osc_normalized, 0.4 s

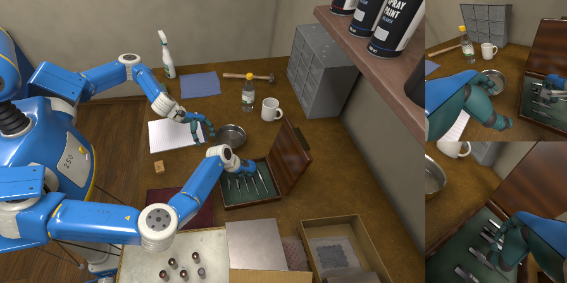R 703 -40 33, -1 0 -100, 100 -2 -1, 1, tips 18 33 107, 19 54 108, 7 44 63. L 571 113 140, 25 -57 -78, -76 -62 21, 70, tips 15 -4 125, 21 -89 125, 4 -89 125. Base. Camera 527 -545 892, 7 64 -76, 98 -17 -6

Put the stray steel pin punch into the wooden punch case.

[0.025, 0.007, -0.102, -0.006, 0.002, 0.006, 1.00, 0.000, 0.000, 0.000, 0.000, 0.000, 0.000, 0.000, 0.000, 0.000, 0.000, 0.000, 0.000, 0.000, 0.000, 0.000, -0.45, 0.000, 0.000, 0.000, 0.000, 0.000, 0.000, 0.000, 0.000, 0.000, 0.000, 0.000, 0.000]
